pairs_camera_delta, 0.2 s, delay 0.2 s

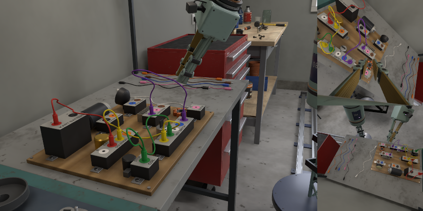R 78 -99 907, -37 70 61, 0 -66 75, 22. Base. Camera 397, -5 -94 -34

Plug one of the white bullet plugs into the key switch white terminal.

position x=-41 y=-12 z=+63 rotation rx=+13.7 ry=-12.7 rz=-15.4 | base forward=+0 left=+0 turn_left=+0.0
